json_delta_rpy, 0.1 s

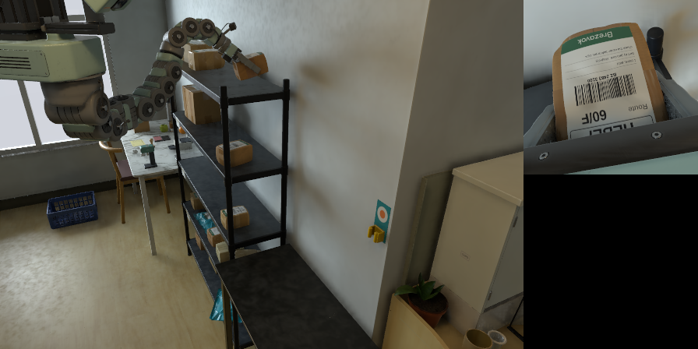R 410 697 856, 66 43 -62, 54 -84 -1, 89. Base. Camera 890 -846 1145, -25 86 -44, 96 28 -1

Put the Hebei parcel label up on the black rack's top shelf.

{"arm": {"position": {"x": -20.0, "y": 12.1, "z": -4.7}, "rotation": {"roll": -1.1, "pitch": 0.9, "yaw": 3.1}, "grip": 0.76}}
